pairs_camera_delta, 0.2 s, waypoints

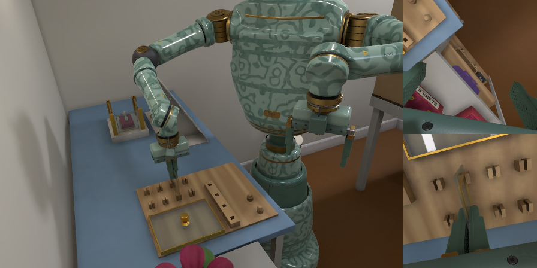R -90 131 1000, 7 87 49, -93 23 -30, 2. L 263 47 717, 6 87 50, 88 19 -44, 110. Base. Camera 685, -6 -87 -49

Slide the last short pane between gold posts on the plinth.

R: position x=-1 y=-13 z=-7 rotation rx=-0.1 ry=+0.0 rz=+0.1 grip=-2 | L: position x=+0 y=+0 z=+0 | base forward=+0 left=+0 turn_left=+0.0
